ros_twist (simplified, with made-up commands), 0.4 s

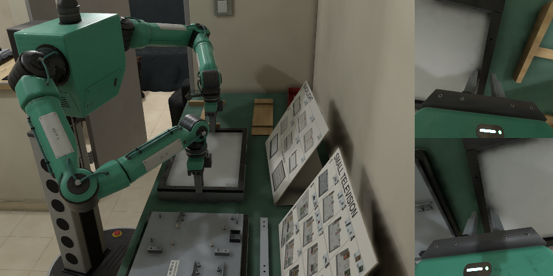R 546 -145 56, 1 1 -100, -24 97 1, 30. L 442 275 56, 0 0 -100, -24 97 0, 30. Base. Camera 1009 -1196 814, -33 83 -46, 94 35 -5

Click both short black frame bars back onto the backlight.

right_twist: {linear: {x: -0.001, y: 0.000, z: 0.036}, angular: {x: 0.00, y: 0.00, z: 0.00}}
right_gripper: {position: 0.030}
left_twist: {linear: {x: -0.001, y: -0.001, z: 0.036}, angular: {x: 0.00, y: 0.00, z: 0.00}}
left_gripper: {position: 0.030}
cmd_vel: {linear: {x: 0.000, y: 0.000}, angular: {z: 0.000}}
